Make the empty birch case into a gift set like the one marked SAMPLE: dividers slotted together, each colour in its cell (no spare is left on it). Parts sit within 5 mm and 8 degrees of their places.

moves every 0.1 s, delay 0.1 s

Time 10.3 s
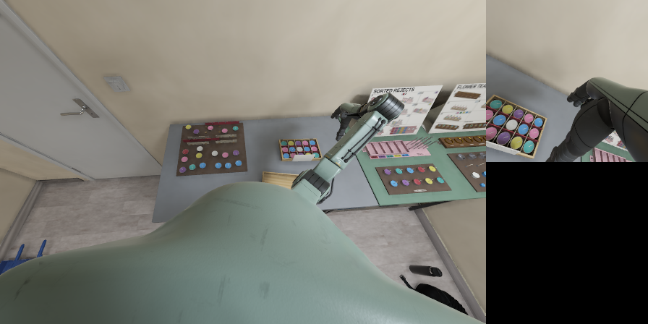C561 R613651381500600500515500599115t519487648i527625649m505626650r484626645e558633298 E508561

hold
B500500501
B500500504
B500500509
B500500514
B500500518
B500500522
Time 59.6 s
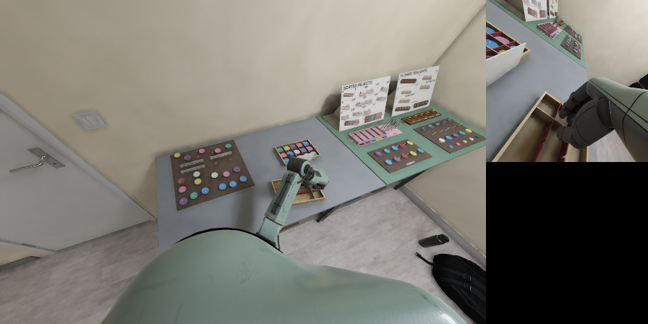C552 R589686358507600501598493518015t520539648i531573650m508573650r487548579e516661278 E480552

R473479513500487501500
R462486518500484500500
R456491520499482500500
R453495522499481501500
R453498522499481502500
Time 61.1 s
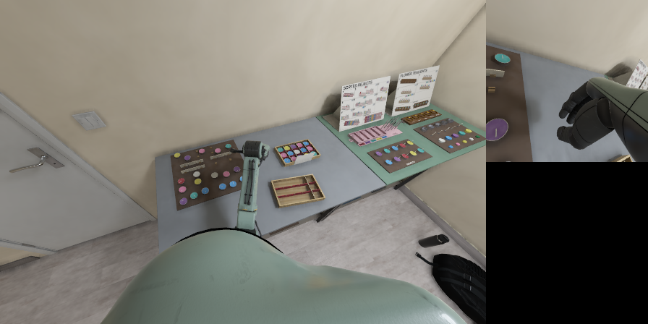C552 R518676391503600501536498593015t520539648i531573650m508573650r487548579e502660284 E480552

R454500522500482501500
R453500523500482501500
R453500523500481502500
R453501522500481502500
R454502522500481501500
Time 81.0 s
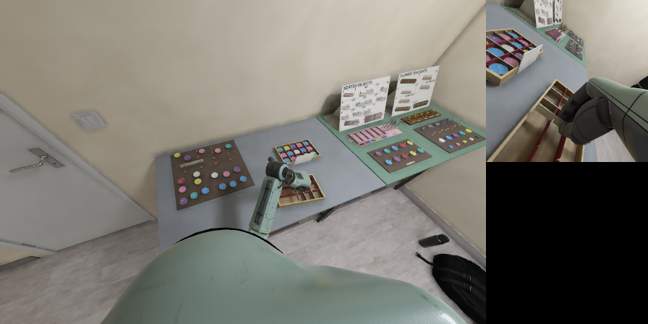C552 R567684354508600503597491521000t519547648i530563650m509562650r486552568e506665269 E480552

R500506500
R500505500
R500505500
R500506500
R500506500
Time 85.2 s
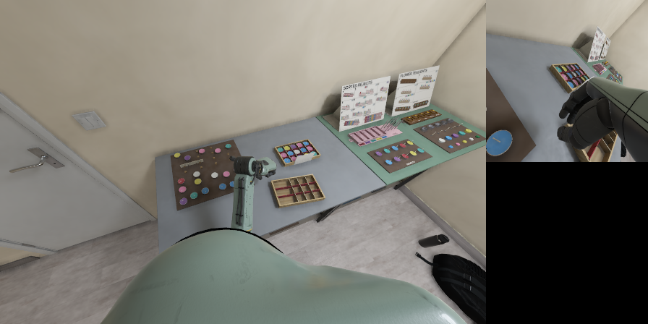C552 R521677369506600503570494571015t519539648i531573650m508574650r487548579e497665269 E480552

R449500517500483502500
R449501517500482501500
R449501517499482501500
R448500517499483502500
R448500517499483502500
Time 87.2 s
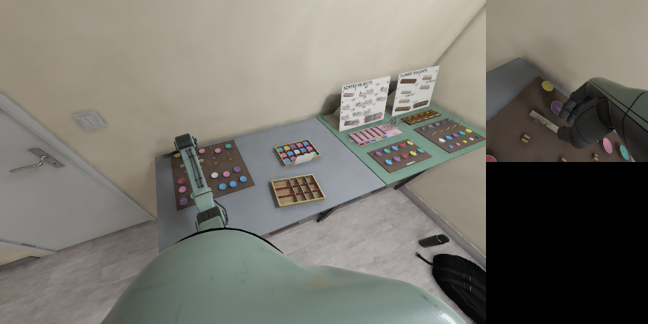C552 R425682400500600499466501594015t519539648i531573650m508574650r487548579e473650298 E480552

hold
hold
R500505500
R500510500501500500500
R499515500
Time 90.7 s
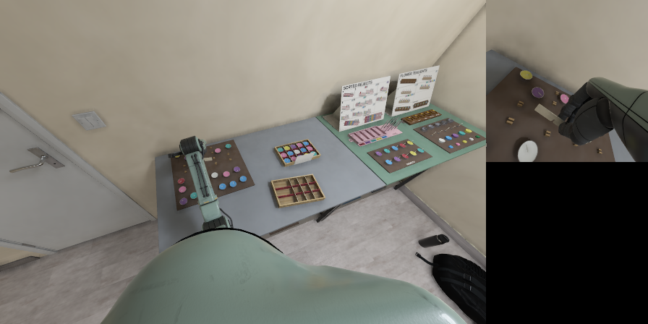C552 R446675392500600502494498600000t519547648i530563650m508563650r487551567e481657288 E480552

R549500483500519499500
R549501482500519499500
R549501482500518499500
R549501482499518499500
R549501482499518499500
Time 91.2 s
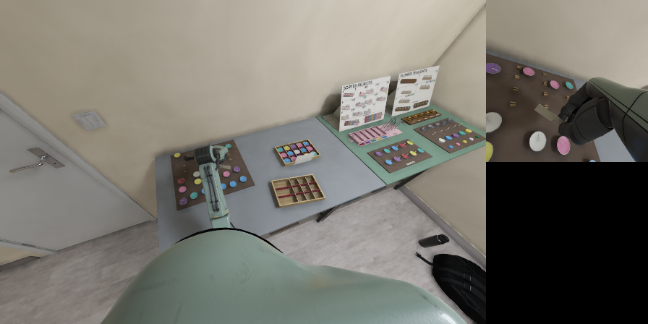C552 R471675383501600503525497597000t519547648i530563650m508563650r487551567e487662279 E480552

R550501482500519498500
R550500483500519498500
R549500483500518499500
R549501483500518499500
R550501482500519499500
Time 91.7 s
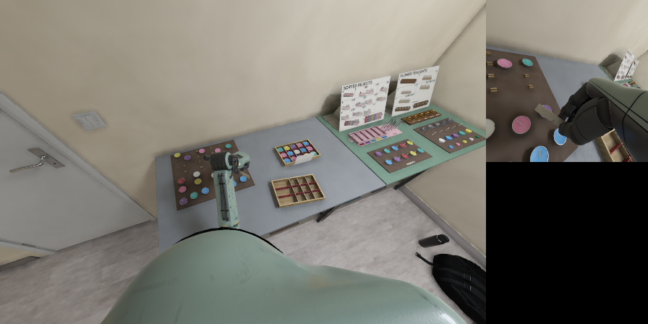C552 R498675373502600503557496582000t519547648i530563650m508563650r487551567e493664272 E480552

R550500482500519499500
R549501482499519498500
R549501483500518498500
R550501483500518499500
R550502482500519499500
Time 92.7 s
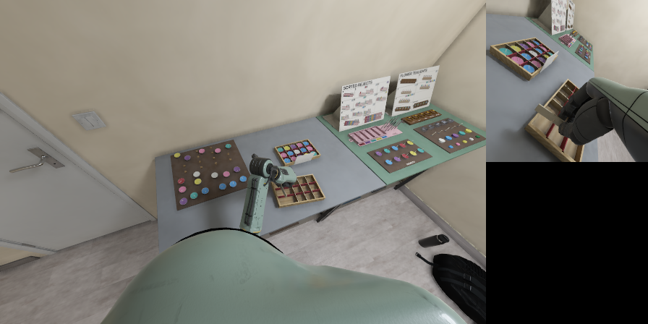C552 R550678354505600502596495528000t519547648i530563650m508563650r487551567e502665268 E480552

R509510497500506499500
R503506499
hold
R500500500
hold
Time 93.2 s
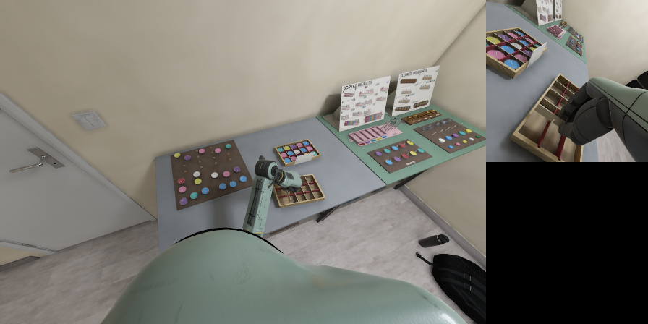C552 R556682352506600501598494518000t519547648i530563650m508563650r487551567e503665267 E480552

Rt501513495
R500502500500500498500
R500505499500500497500
R500506499500500497500
R500505500
R499506500
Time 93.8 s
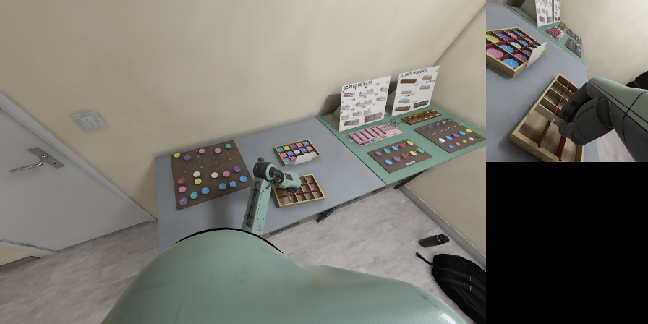C552 R556684352509600501598491518000t519547648i530563650m508563650r487551567e502666266 E480552

R500506500
R500506500
R500505500
R500505500
R500505500
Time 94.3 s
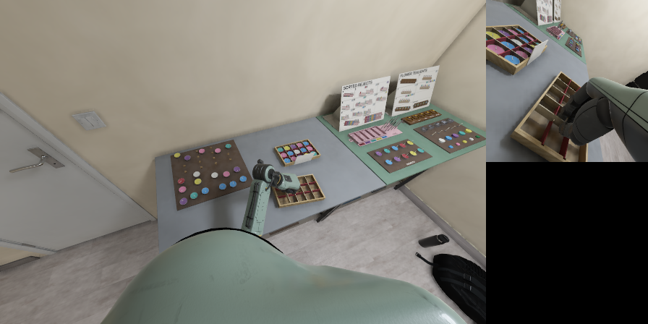C552 R556687352510600501598490518000t519547648i530563650m508563650r487551567e502666264 E480552

R500506500
R500506500
R500505500
R500505500
R500504500
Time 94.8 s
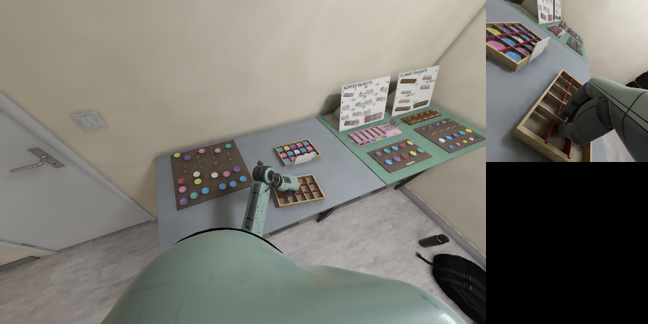C552 R556690352510600501598490519000t519547648i530563650m508563650r487551567e501666263 E480552

hold
hold
Rt501509497i499495498m500496498
Rt500503499i500498499m500499499
Rt500499500i500501500m500501500
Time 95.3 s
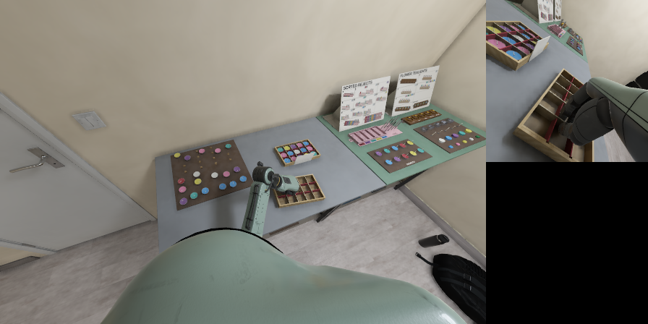C552 R556691352510600501598490518000t519546648i531563650m508563650r487551567e501666263 E480552

hold
Ri500501500m500501500
Rt500499500i500501500m500501500
Rt500497500i500503500m500503500
Rt500493500i500508500m500508500r500499503
Ri500508500m500508500r500498507
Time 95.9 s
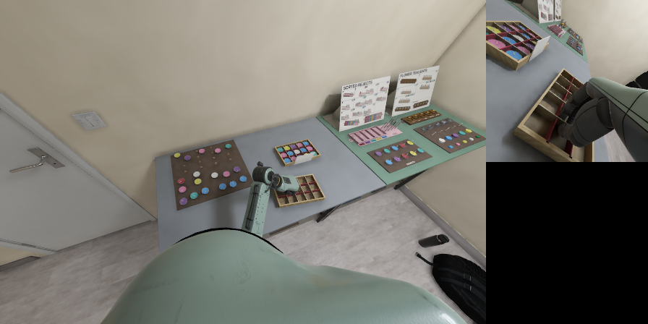C552 R556691352509600501598490518004t519543648i531566650m508566650r487551567e501666263 E480552

Rr500498509
Rt501500501r500498508
Rr500499505
R500499500r500500503
R500496500
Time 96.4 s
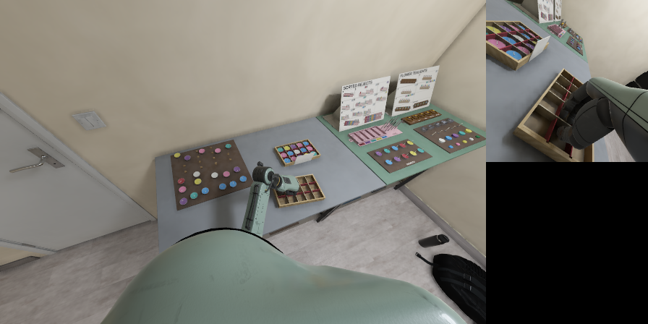C552 R556691352509600501598490518015t520539649i531573650m508573650r487548578e501666263 E480552

R500492500r500500501
R500485500
R499480500
R496479501
R494482503
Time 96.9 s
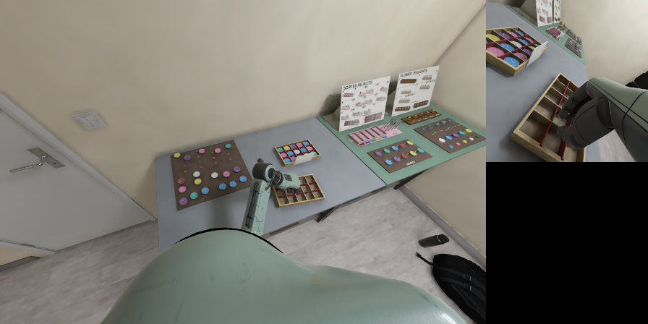C552 R556684352510600502598490518015t520539649i531573650m508573650r487548580e502666265 E480552

R493490503
R493497503
R495499502
hold
hold
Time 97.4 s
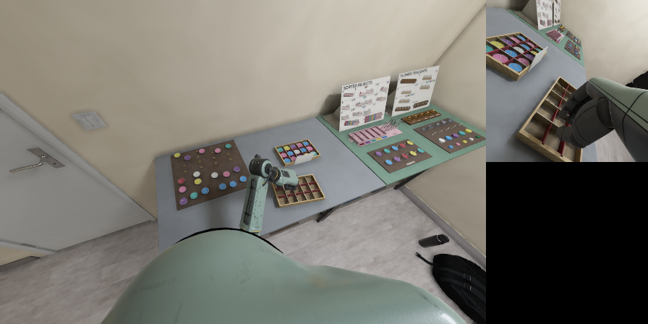C552 R552680353510600501598490518015t520539649i531573650m508573650r487548580e502665268 E480552

hold
Rt500498500i500503501m500499500
Rt499488502i499516503m499491493
Rt499470503i496533503m499479471
Rt500460501i493541500m500482454
Rt501460497i494536496m501491453
Ri493520495m501499473
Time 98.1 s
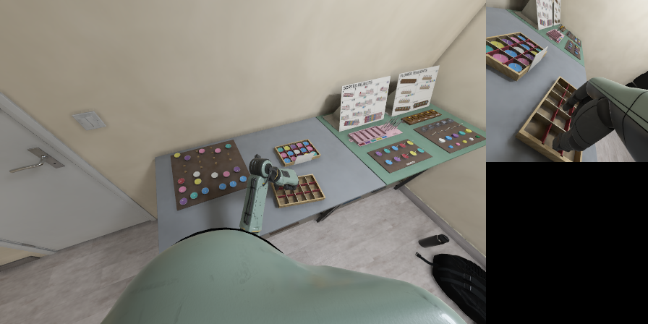C552 R552680353509600501598490518047t519513652i527605654m507553621r487548580e502665268 E480552

Rt500487497i495508497m500498488
Rm500500494
hold
hold
R497498501499498500500t500504501i500496501
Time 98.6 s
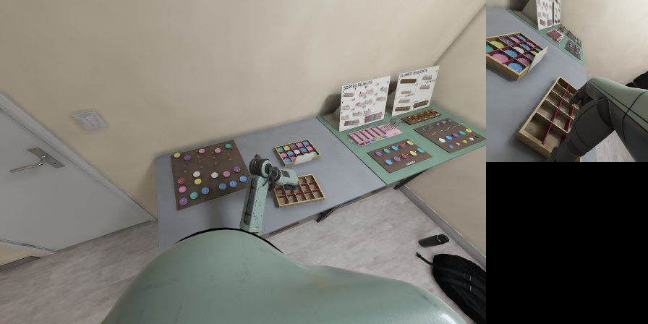C552 R552680353510600501598490518081t519487648i520622649m508552590r487548580e502665268 E480552

R493497502499496501500t500507501i500492501
R487496505500492501500t500510501i500490500
R480497507500488501500t500511500i500494499
R474497509500485501500t500511500
R471498510499483501500t500511500i500496499
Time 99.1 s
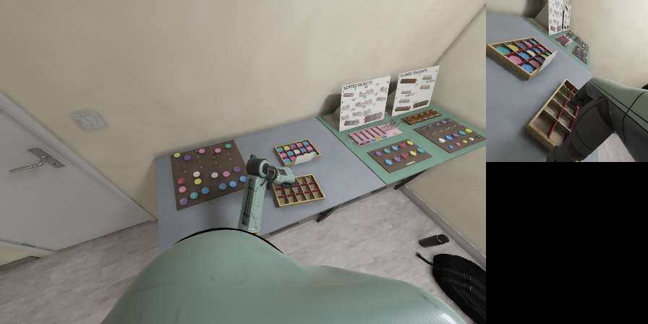C552 R547678355508600502595492530065t520498649i520610651m508553590r487548580e501666267 E480552

R470499511499482501500t500511500i500493500
R471500511499482502500t500511500i500490500
R471500511499482502500t500511500i500489500
R470499511500482502500t500510500i500489500
R470500511500482502500t500510500i500489500
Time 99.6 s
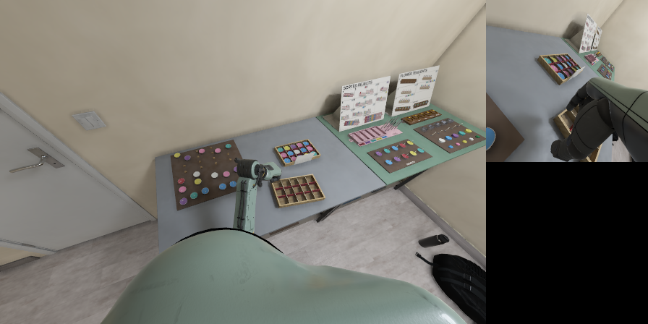C552 R530678361506600502579494560043t520514649i520600650m508553590r487548580e498666265 E480552

R470501511499482502500t500509500i500489500
R470501511500482502500t500509500i500489500
R471502511500483502500t500509500i500489500
R471504510499483502500t500509500i500494500
R472505510499483502500t500503500i500495500
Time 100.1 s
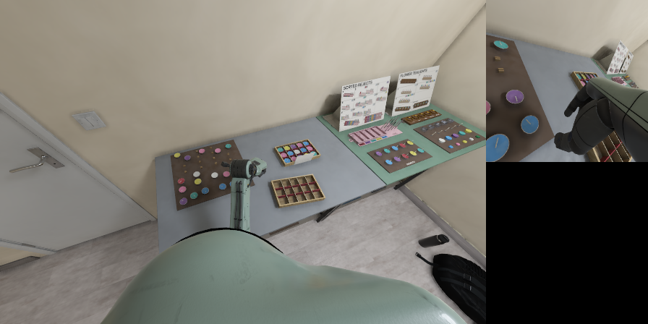C552 R513678367503600502554497584020t519528649i520583650m508553590r487548580e497666265 E480552

R478507509500485501500t500503500
R483508507500488501500t500502499i500494499
R490508503500492502500t500501500i500499500
R496506501501495501500t500501500
R499504500
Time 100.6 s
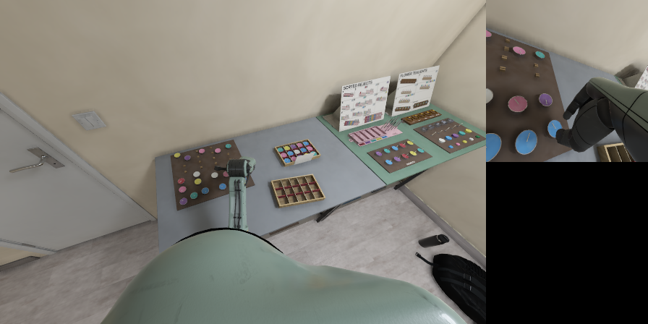C552 R502682372501600501532499595011t520534648i521576650m508553590r487548580e497666265 E480552

R499501500500500501500
R500500500
hold
hold
R500500500
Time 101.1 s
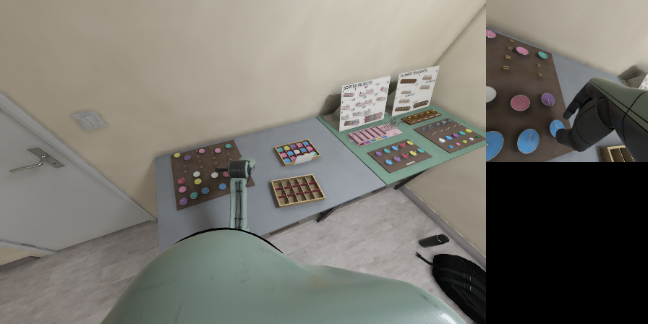C552 R502683372500600501530499595012t520534649i521578650m508553590r487548580e497666265 E480552

R500504500
R500510500500500499500
R500513500
R500511500501499500500
R500507499
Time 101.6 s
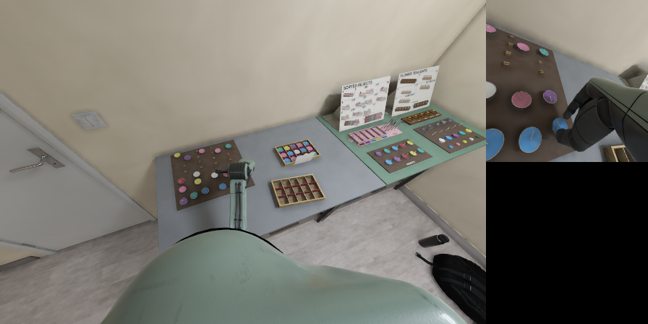C552 R502688372501600502529498596012t520534649i521578650m508553590r487548580e497667262 E480552

R500503499
R500501500
Rt499501500i500497500
Rt500505500i501494500
hold
Rt500505500i501493500
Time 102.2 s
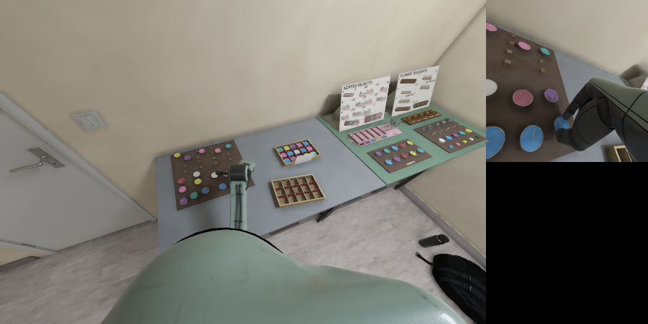C552 R502688372500600502529498596009t519536649i521575651m508553590r487548580e497667262 E480552

Rt500505500i501493500
Rt500505500i500498499
Rt500502500
Rt500504499i501492498m500500499
Rt501507497i502488497m500500496r500500497
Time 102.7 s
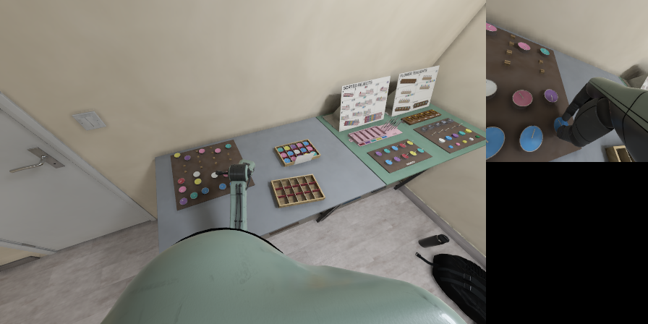C552 R502688372500600502529498596004t519540649i521573651m508553590r487548580e497667262 E480552

Rt501510496i502484496r500500496
Rm500500496
Rm500500496r500500497
Rt501512497i502487496r500500497
Rm500500496r500500497
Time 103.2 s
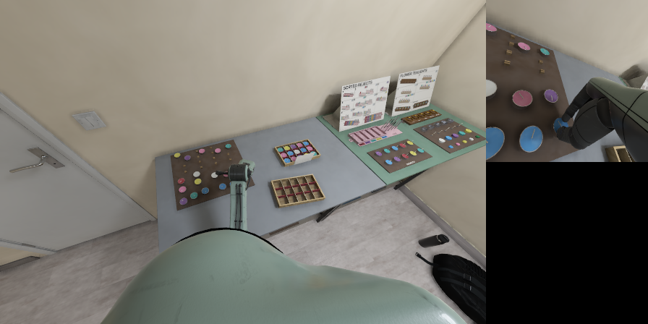C552 R502688372501600502529498596004t519538649i521570651m508553584r487548575e497667262 E480552

Rm500500496r500501497
Rr500501497
Rm500500497r500501497
Rm500500497r500501497
R500497500
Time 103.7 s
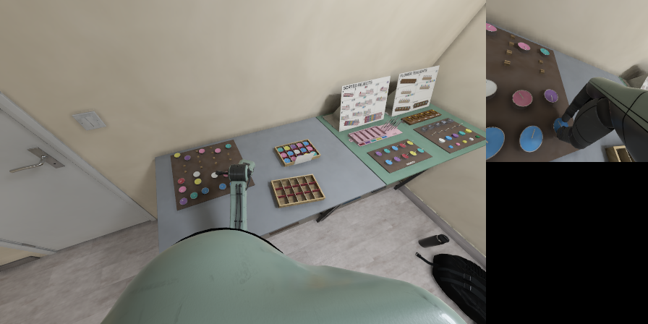C552 R502688372501600502529498596004t519538649i521570651m508553579r487550570e497667262 E480552

R500491500m500501497r500501498
R504484500500501500500t501511497i502489496r500502498
R510481500t501508498i501492497m500500499r500501499
R523484500499501500500t501507499i501493498m500499502r500500502
R537489499499502500500m500499504r500499503
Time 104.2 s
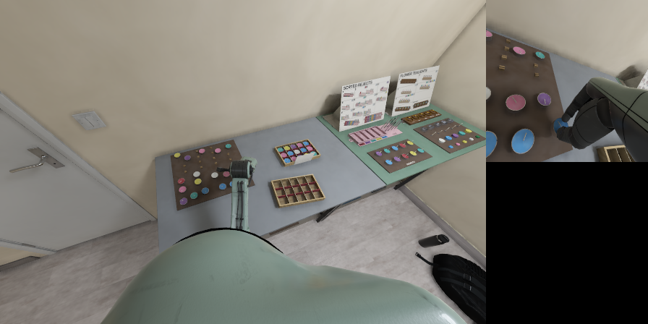C552 R505681372501600502530498595005t519538649i521570651m508554576r487552567e497666264 E480552

R547493500500503500500t501507498r500499503
R551496499500503500500t501508498i501492498
R552498499500503499500t501509497i501491497m500500499r500500499
R553499499500504499500t501510497i502489496
R553500499t501511497i502488496m500501497r500501498
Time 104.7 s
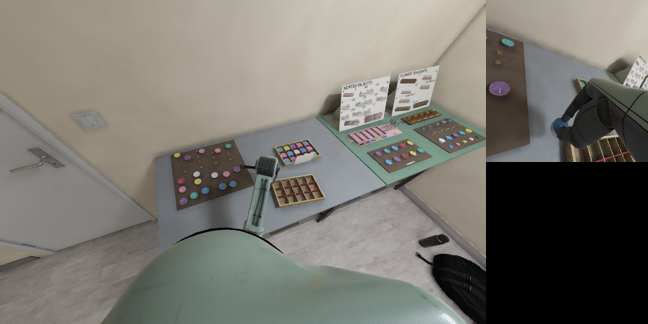C552 R532679371501600502535498594004t519538649i521570651m508553579r487551570e503665269 E480552

R553500499500503499500t501513497i502488496r500501498
R553499499500504499500
R552499499500503499500
R552500499500503499500
R552500499500504500500
